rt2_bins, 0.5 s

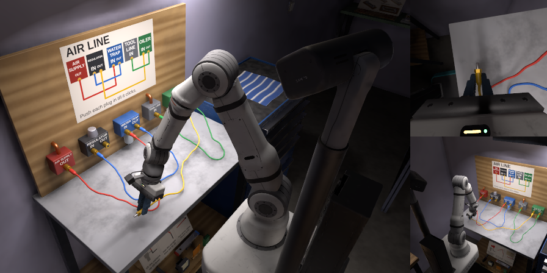R 433 173 76, 3 35 -94, 100 -8 0, 13. Base. Camera -149 662 975, 45 -65 -61, -80 -60 5

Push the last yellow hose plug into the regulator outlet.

0 156 113 168 127 130 55 254 128 128 128
